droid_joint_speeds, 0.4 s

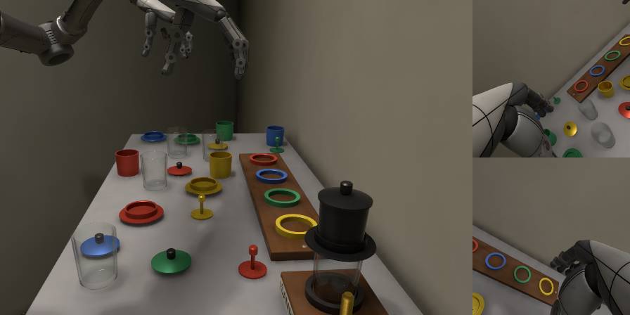R joints 95 26 -62 86 -120 94 -104, 614 102 272, 0 0 -100, 100 0 0, 104, tips 9 -10 133, 25 112 135, 7 113 135, -11 113 131. L joints -4 74 33 134 77 -91 31, 456 495 269, 0 0 -100, -100 4 0, 94, tips 10 4 134, 26 -106 136, 6 -107 135, -11 -44 71. Torso joints 678. Camera 704 -569 344, -4 95 -32, 100 5 2

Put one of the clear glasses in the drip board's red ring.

[0.00, 0.00, 0.00, 0.00, 0.00, 0.00, 0.00, 0.00, 0.000, 0.000, 0.000, 0.000, 0.000, 0.000, 0.000, 0.000, 0.000, 0.000, 0.000, 0.000, 0.02, -0.18, -0.39, -0.03, -0.06, 0.33, -0.55, 0.26, 0.003, -0.009, 0.001, 0.000, 0.016, -0.001, 0.000, 0.019, 0.000, 0.000, 0.000, 0.000, 0.000]
